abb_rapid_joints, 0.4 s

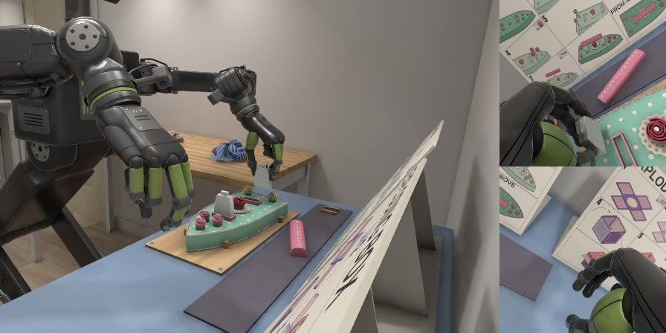R joints 90 66 -83 100 -115 71 -133, 546 -363 931, -1 0 -100, 98 -19 -1, 29, tips 15 25 124, 24 69 126, 7 69 125, -10 40 66, -21 39 59. L joints 90 26 -90 100 55 -78 74, 538 40 895, 0 0 -100, -100 7 0, 19, tips 14 -26 124, 24 -74 126, 6 -46 121, -10 -40 60, -21 -40 55. Torso joints 330. Base. Camera 809 -707 1104, -37 90 -24, 92 39 6
T_ROB_R: MoveAbsJ [90.4,66.3,-83.1,99.6,-114.7,70.9,-132.9], vmax, fine, tool0;
T_ROB_R: g_MoveTo 28.7;
T_ROB_R: Set_thumb [14.7,25.0,123.9];
T_ROB_R: Set_index [24.2,68.8,125.7];
T_ROB_R: Set_middle [6.6,68.5,125.1];
T_ROB_R: Set_ring [-10.1,40.4,65.7];
T_ROB_R: Set_little [-21.3,39.0,59.5];
T_ROB_L: MoveAbsJ [90.3,26.0,-89.8,100.2,55.1,-78.3,74.1], vmax, fine, tool0;
T_ROB_L: g_MoveTo 18.8;
T_ROB_L: Set_thumb [13.8,-26.2,123.6];
T_ROB_L: Set_index [24.3,-74.0,125.7];
T_ROB_L: Set_middle [5.7,-45.9,120.8];
T_ROB_L: Set_ring [-10.0,-39.9,60.4];
T_ROB_L: Set_little [-21.2,-39.7,54.5];
Set_torso [330.4];
Set_base [0.0,0.0,0.0];

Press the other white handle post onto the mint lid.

T_ROB_R: MoveAbsJ [90.5,66.2,-83.0,99.6,-114.7,71.0,-133.0], vmax, fine, tool0;
T_ROB_R: g_MoveTo 28.6;
T_ROB_R: Set_thumb [14.9,24.9,123.7];
T_ROB_R: Set_index [24.2,68.6,125.2];
T_ROB_R: Set_middle [6.3,68.8,124.9];
T_ROB_R: Set_ring [-10.1,40.4,65.9];
T_ROB_R: Set_little [-20.9,39.1,59.4];
T_ROB_L: MoveAbsJ [88.2,25.2,-91.0,103.2,52.3,-78.3,77.7], vmax, fine, tool0;
T_ROB_L: g_MoveTo 1.2;
T_ROB_L: Set_thumb [18.8,-49.4,116.7];
T_ROB_L: Set_index [21.4,-53.1,120.7];
T_ROB_L: Set_middle [4.7,-41.6,119.6];
T_ROB_L: Set_ring [-10.0,-41.0,57.0];
T_ROB_L: Set_little [-21.4,-40.8,51.8];
Set_base [0.0,-0.2,0.0];
